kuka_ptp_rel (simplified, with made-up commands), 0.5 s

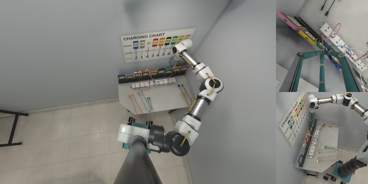R joints 99 31 -102 71 101 -81 -84, 716 -206 186, 3 6 -100, -56 83 4, 0, tips 0 -6 200, 4 4 201, -4 3 201. Torso joints 428. Base. Camera 40 4 1077, 35 8 -93, 20 -98 0

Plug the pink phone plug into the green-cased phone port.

PTP_REL {A1 0.00, A2 -0.15, A3 0.05, A4 0.51, A5 -0.09, A6 0.06, A7 0.66}
GRIP(17.3)
